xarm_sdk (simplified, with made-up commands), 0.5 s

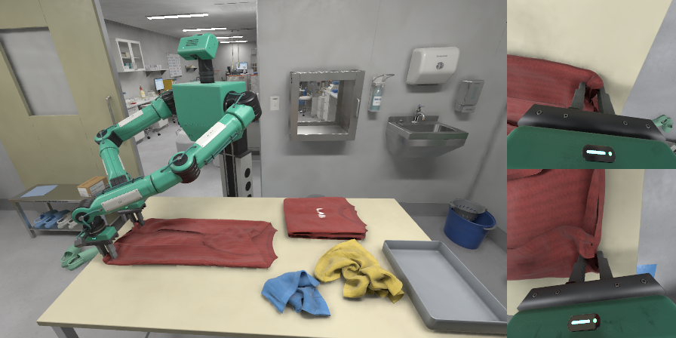R 525 -93 15, -7 13 -99, 47 -87 -14, 23. L 704 -8 15, -5 11 -99, 47 -88 -12, 23. Base. Camera 963 849 679, -76 -50 -42, -54 84 -4
right.set_servo_cartesian([525.1, -93.2, 15.2, -171.8, 0.0, 28.3])
right.set_gripper_position(178)
left.set_servo_cartesian([704.4, -7.8, 14.6, -173.0, -0.2, 28.0])
left.set_gripper_position(180)
base.move(0.0, 0.0, 0.0)

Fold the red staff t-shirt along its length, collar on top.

right.set_servo_cartesian([521.4, -87.7, 11.4, -171.2, -0.3, 28.8])
right.set_gripper_position(120)
left.set_servo_cartesian([701.5, -1.1, 10.3, -170.1, -0.3, 28.0])
left.set_gripper_position(117)
base.move(0.0, -0.1, 0.0)
